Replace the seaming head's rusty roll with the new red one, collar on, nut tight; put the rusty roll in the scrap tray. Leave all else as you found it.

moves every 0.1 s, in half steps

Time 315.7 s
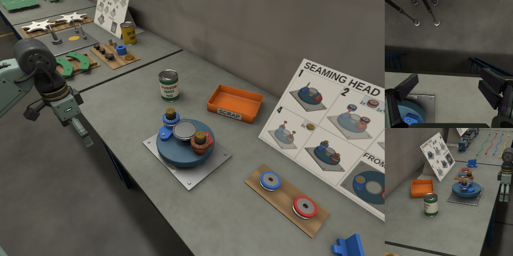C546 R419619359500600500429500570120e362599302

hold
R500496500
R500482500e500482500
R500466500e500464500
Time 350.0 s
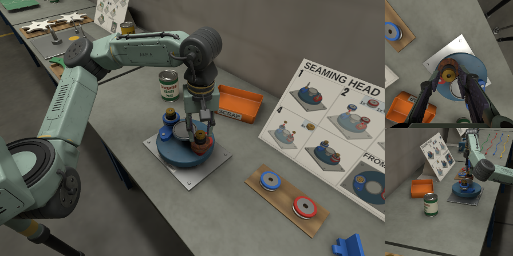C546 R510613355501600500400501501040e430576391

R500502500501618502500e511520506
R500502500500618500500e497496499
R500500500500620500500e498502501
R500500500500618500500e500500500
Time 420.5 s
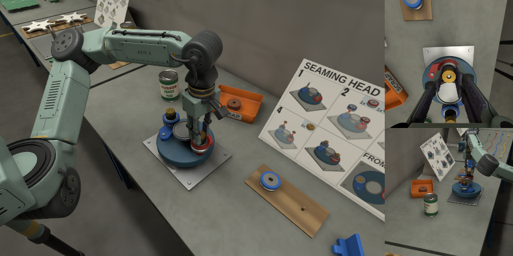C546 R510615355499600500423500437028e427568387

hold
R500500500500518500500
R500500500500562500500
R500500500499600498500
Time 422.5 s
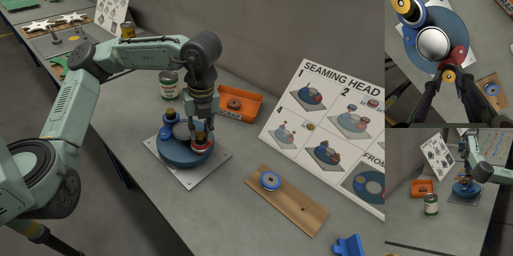C546 R510615355500600500600500509028e431579391

R501500502500618500500e502500499
R501500502500620500500e501496497
R501500502500620500500e501494497
R501500502500620500500e502498499
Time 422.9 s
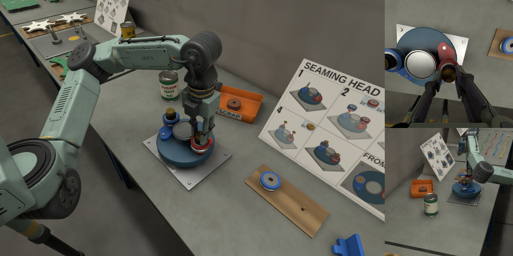C546 R510615355500600500579500438028e431579391

R501500502500620500500e504502500
R501500502500618500500e502498499
R500500500500618500500e507508502
R502500499500602500500
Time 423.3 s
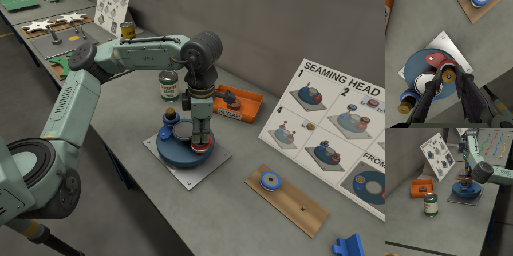C546 R510615355500600500504500400028e431580392

R502500499500558500500
hold
R500500500500502500500
hold
hold
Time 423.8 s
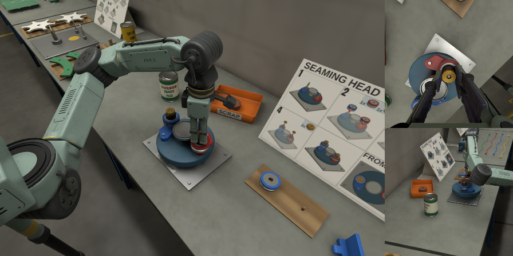C546 R510615355500600500478500402028e433583393

R502500499500500500514
R502500499500500500512
hold
hold
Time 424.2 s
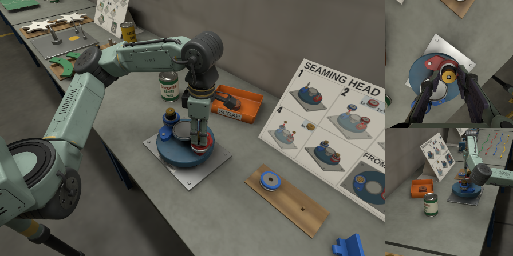C546 R510615355500600500478500402038e434583393

R498500501500482500500e492486497
R498500501500438500500
R500498500502402499500e478454487
R500500500500386500500e476446482
